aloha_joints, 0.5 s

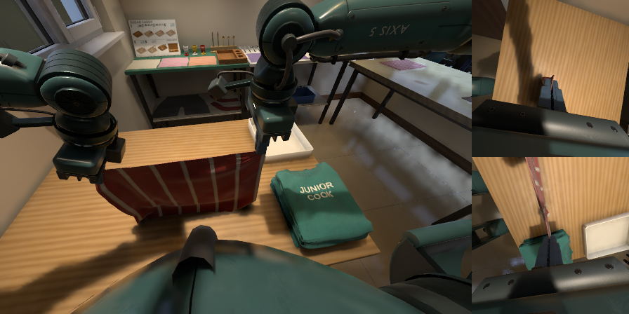R joints 120 38 -100 121 -71 85 -9, 364 -113 1066, 9 0 -100, 100 -1 9, 2. L joints 126 40 -116 126 101 -98 -14, 363 227 1042, 10 43 -90, 100 -4 9, 2. Torso joints 387. Base. Head -10 46. Camera 109 -14 1316, 68 -12 -72, -17 -99 0
[2.204, 0.699, -2.022, 2.193, 1.758, -1.710, -0.248, 0.02, 2.091, 0.665, -1.746, 2.107, -1.232, 1.486, -0.164, 0.02, 0.387, 0.000, 0.000, 0.000, -0.173, 0.804]

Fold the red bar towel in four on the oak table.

[2.224, 0.708, -2.007, 2.200, 1.782, -1.728, -0.252, 0.01, 2.103, 0.664, -1.734, 2.111, -1.215, 1.497, -0.157, 0.01, 0.387, 0.000, 0.000, 0.000, -0.174, 0.805]
